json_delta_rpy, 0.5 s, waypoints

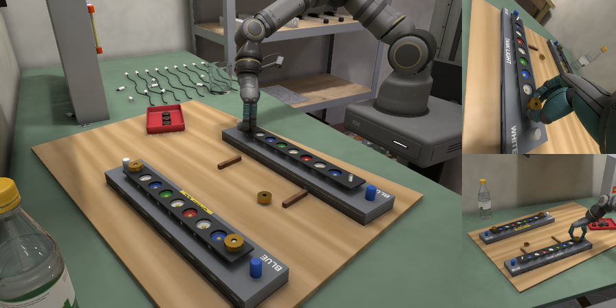R 525 -42 70, -1 0 -100, 56 83 0, 22, tips 12 21 104, 18 55 105, 4 55 105. Base. Camera 911 654 411, -38 -80 -47, -90 44 -3

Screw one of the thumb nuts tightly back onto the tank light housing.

{"arm": {"position": {"x": 0.5, "y": 0.3, "z": -0.8}, "rotation": {"roll": 0.0, "pitch": -0.4, "yaw": -49.3}, "grip": 0.08, "thumb": {"thumb_x": 2.3, "thumb_y": 13.6, "thumb_z": -2.8}, "index": {"index_x": -0.4, "index_y": -6.6, "index_z": -1.8}, "middle": {"middle_x": 0.0, "middle_y": -6.1, "middle_z": -1.8}}}
